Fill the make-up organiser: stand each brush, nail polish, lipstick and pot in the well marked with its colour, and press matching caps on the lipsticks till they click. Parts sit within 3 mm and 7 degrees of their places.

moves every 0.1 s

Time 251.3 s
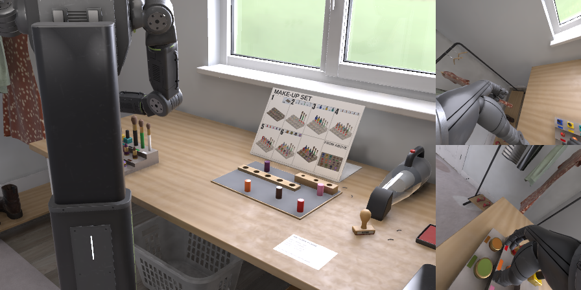C521 R387662692499600500433499575049t513508605i520570605m505570605r492533556l482532550e457604627 L382539710500600500512500401081t513510603i518411604m503410605r489410602l476412586e319488639

R562489458499521499500e549512445
R564491458499522499500e544507443
R565493459500523499500
R565494460500525499500
R564496460500526499500
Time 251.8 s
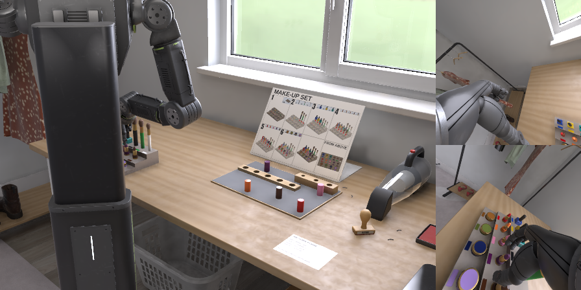C521 R412658677499600500459500591049t513508605i520570605m505570605r492533556l482532550e474608603 L382539710500600500512500401081t513510603i518411604m503410605r489410602l476412586e319488639

R562497461500526499500
R561498462500526499500
R560498463500526499500
R559499464500526499500
R558499465500526499500
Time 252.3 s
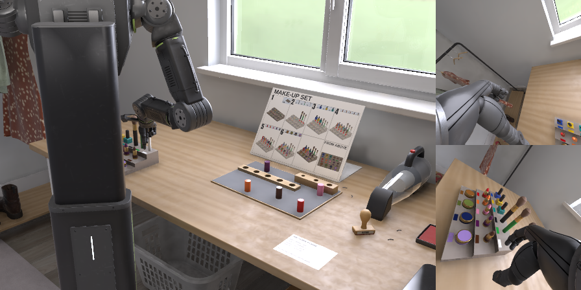C521 R436657663499600500492500600049t513508605i520570605m505570605r492533556l482532550e482603580 L382539710500600500512500401081t513510603i518411604m503410605r489410602l476412586e319488639

R557500466500526499500e514480460
R556500466500526499500e511480463
R555501467500526499500e508480466
R555501467500526499500e504480468
R554501467500527499500e501481471
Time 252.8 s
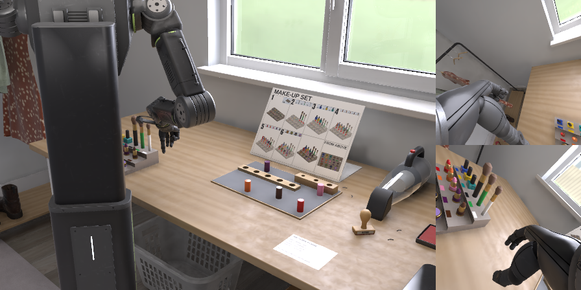C521 R458656651499600500526500597049t513508605i520570605m505570605r492533556l482532550e485594562 L382539710500600500512500401081t513510603i518411604m503410605r489410602l476412586e319488639

R554502467500527499500
R554502467500527499500
R554502467500526499500
R554502467500526499500
R554503467500526499500
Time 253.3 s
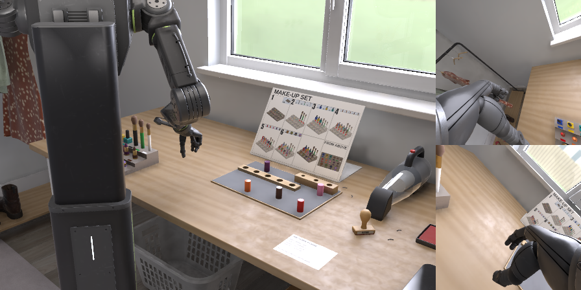C521 R477656641499600500554500584049t513508605i520570605m505570605r492533556l482532550e482586549 L382539710500600500512500401081t513510603i518411604m503410605r489410602l476412586e319488639

R554503467500527500500
R555504467500527500500e501492493
R555504467500527500500e503494496
R556504466500527499500e511493499
R557504466499527499500
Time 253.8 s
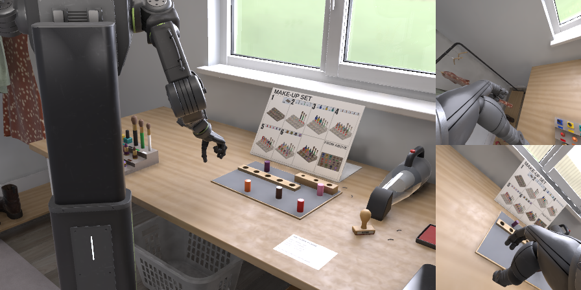C521 R501657628499600500582500557049t513508605i520570605m505570605r492533556l482532550e480580543 L382539710500600500512500401081t513510603i518411604m503410605r489410602l476412586e319488639

R558504465499526499500
R558505465500526500500
R559505464500526500500
R560506463500527500500
R562506461500527499500
